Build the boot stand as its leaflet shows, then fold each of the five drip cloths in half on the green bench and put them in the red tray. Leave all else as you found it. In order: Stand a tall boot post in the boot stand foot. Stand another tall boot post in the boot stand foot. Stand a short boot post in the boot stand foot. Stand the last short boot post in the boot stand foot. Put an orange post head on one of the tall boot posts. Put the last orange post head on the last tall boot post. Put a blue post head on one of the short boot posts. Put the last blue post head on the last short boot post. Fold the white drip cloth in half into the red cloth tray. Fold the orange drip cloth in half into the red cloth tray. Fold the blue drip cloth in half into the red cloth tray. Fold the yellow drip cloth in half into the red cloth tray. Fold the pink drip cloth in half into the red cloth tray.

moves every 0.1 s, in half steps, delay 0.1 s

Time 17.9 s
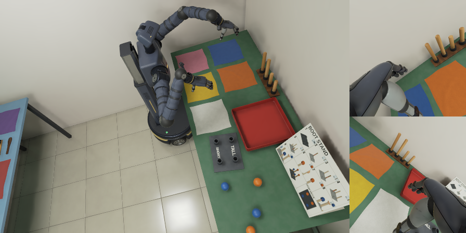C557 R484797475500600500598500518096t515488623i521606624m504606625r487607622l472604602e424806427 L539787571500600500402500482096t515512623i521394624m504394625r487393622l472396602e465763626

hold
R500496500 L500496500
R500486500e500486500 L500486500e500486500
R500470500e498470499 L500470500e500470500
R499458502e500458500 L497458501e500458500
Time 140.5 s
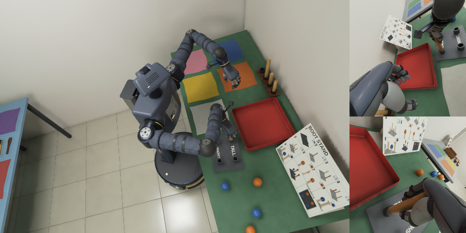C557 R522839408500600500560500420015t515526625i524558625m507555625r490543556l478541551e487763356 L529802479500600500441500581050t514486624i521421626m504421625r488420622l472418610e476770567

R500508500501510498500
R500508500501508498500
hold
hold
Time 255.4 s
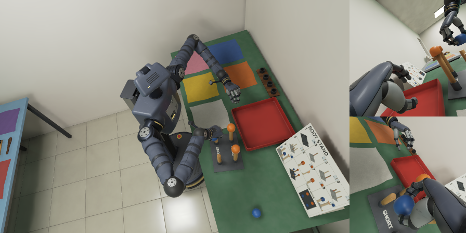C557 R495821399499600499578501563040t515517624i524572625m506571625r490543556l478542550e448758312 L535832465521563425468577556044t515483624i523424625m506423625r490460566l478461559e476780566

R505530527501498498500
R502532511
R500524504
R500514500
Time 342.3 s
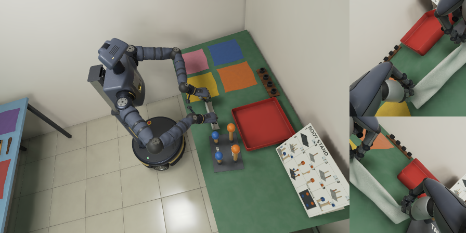C557 R495851441520598504591480536000t515538625i523549625m508549624r490543556l478542551e415778373 L487850485520598504402519505000t514462625i524452625m507451626r490457556l478458550e440801564

R470524495501500492500 L470526495500500494500
R472524496501500492500 L470526495501500492500
R472524494502500494500 L468526494503500493500
R472526494502500494500 L470526495502500494500e495514492
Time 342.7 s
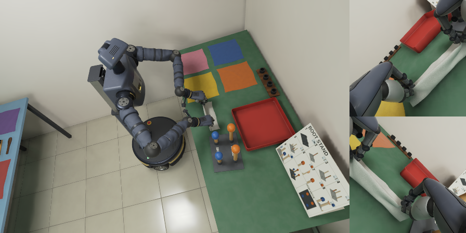C557 R489855440525597505590475536000t515538625i523549625m508549624r490543556l478542551e410784370 L482855484524597505403524505000t514462625i524452625m507451626r490457556l478458550e438805564

R472526496501500492500 L470526495500500494500e493514491
R472526496501500492500 L470526495501500492500e491518490
R474522495500500494500 L472526496503500493500
R478522496502500494500 L476522495502500494500
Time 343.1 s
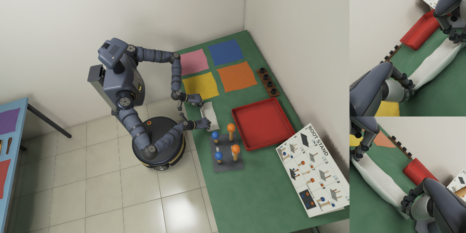C557 R483861438530595506589470535000t515538625i523549625m508549624r490543556l478542551e405788368 L475861482530595506405530505000t514462625i524452625m507451626r490457556l478458550e437809562

R484516498502500494500 L482516497500500496500
R488512498 L487512500500500496500
R492506499 L494508500
hold
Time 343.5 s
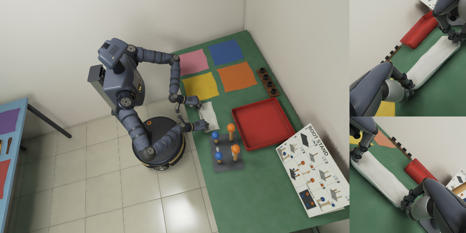C557 R480864438533594507587467535000t515538625i523549625m508549624r490543556l478542551e401791367 L471865482533594506406533506000t514462626i524452625m507451626r490457556l478458550e435812560

hold
hold
hold
R506496500499500502500 L506492502501500503500
R514488503499498504500 L514484503500500504500
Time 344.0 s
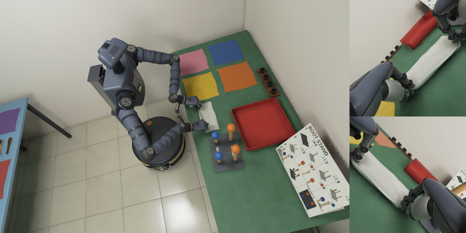C557 R479864438533594507588467535000t515538625i523549625m508549624r490543556l478542551e401791367 L471865482533594506406533506000t514462626i524452625m507451626r490457556l478458550e435812560

R521476506497498507500 L521474506499500508500
R528466506498500510500e529466507 L527468508498500510500
R535456509498500512500 L533458508498500512500e516466515
R541450511497500514500 L539450510497500514500e518458515
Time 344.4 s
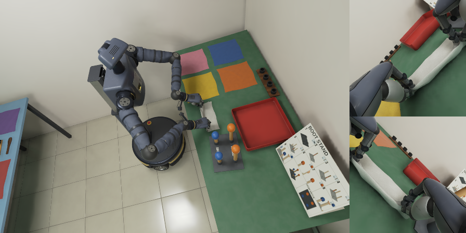C557 R484859439527596506589473536000t515538625i523549625m508549624r490543556l478542551e405787368 L476859483527596506404527505000t514462625i524452625m507451626r490457556l478458550e437809562

R544444513496502516500 L544442513496500516500
R544438514497502518500 L547438516497502518500
R540432517497502518500 L546434520498504516500
R534430523496504516500 L542432524497504514500
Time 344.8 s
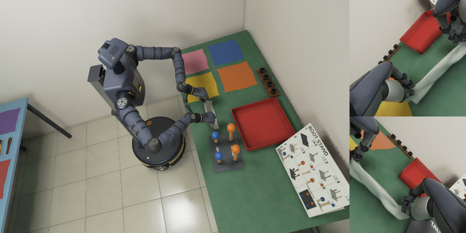C557 R493847442516599503592484536000t515538625i523549625m508549624r490543556l478542551e414777372 L485847486515599504401515506000t514462625i524452625m507451626r490457556l478458550e440800565

R527432531498508512500 L537432533498506512500
R520434537498510510500 L534434541498510510500e504454540
R509442548499512508500e536464535 L530444552499512508500
R498454561500514506500 L521454563500514506500
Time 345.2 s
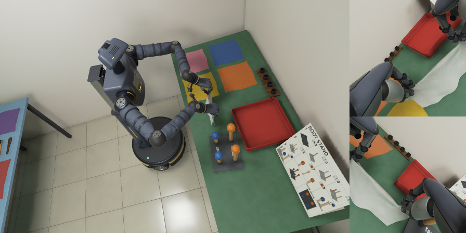C557 R498832448507600501595493530000t515538625i523549625m508550624r490543556l478542551e422768378 L493832493507600501401507511000t514462625i524452625m507451626r490457556l478458550e441792572

R488468572499516504500 L513468573499516504500
R482478577499516502500 L507478577499516502500
R479484578500516500500 L505486579500516500500
R479488578500516500500e542488559 L503486576500516500500
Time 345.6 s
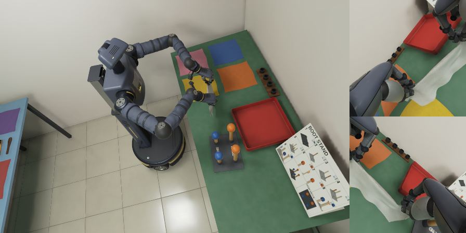C557 R495826464505600501598495519000t515538625i523549625m508550624r490543556l478542551e430764387 L495826509505600501403505522000t514462625i524452625m507451626r490457556l478458550e437787586

R479486580500516500500e542484565 L503488576500516500500
R479486580498516499500e540488569 L505486579500518500500
R476486581500516500500e537490572 L505486579500518500500
R477486579500516500500e534488579 L503486576500516500500
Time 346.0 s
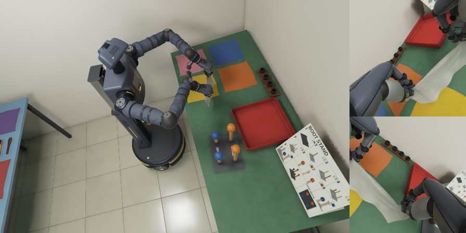C557 R491823481505600500600495507000t515538625i523549625m508550624r490543556l478542551e439761400 L496823525505600500406505535000t514462625i524452625m507451626r490457556l478458550e429785600

R479486580500516500500e531490582 L503486576500516500500
R479486580500516500500e527490587 L503484576500516500500
R478486581500518500500 L504486574500516500500
R478486581500516500500 L504486574500516500500
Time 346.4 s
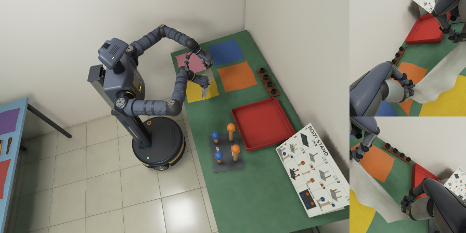C557 R486820498505600499600495495000t515538625i523549625m508549624r490543556l478542551e445759418 L497820541505600499411505546000t514462625i524452625m507451626r490457556l478458550e420783611

R480488576500514500500 L504488570500516500500
R483488568500514500500 L502488563500514500500
R484490558500512500500 L502490552500512500500e478490518
R486492548500510500500 L502492541500510500500e482490514
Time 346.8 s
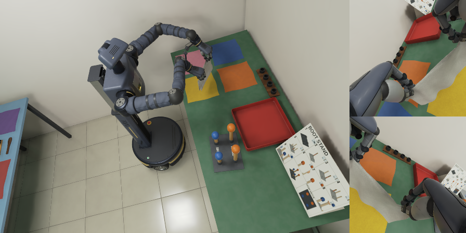C557 R482817514505600499599495484000t515538625i523549625m508549624r490543556l478542551e448759436 L497818556505600498417505555000t514462625i524452625m507451626r490457556l478458550e413781618

R491494535500508500500 L501494530500508500500
R493496525 L500494522
R495498513500502500500 L501496513502502501500
hold
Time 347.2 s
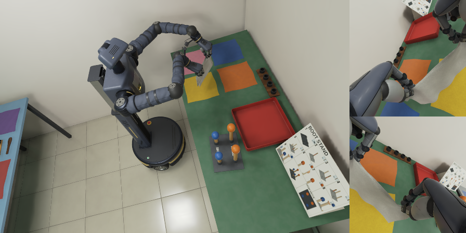C557 R480816521504600498598495479000t515538625i523549625m508549624r490543556l478542551e448759446 L498816562505600498419505559000t514462625i524452625m507451626r490457556l478458550e410780620

hold
hold
hold
hold
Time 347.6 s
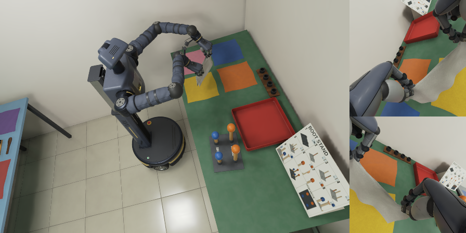C557 R480816521504600498598495479000t515538625i523549625m508549624r490543556l478542551e448759447 L498816562505600499420505559000t514462625i524452625m507451626r490457556l478458550e410780620

hold
hold
hold
hold
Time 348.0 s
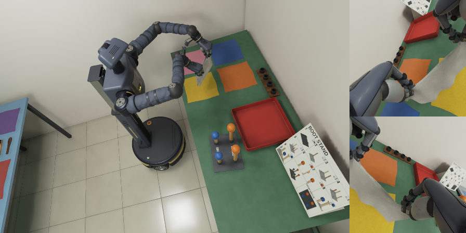C557 R480816521504600498598495479000t515538625i523549625m508549624r490543556l478542551e448759447 L498816562505600499420505559000t514462625i524452625m507451626r490457556l478458550e410780620

hold
hold
hold
hold
B502500501
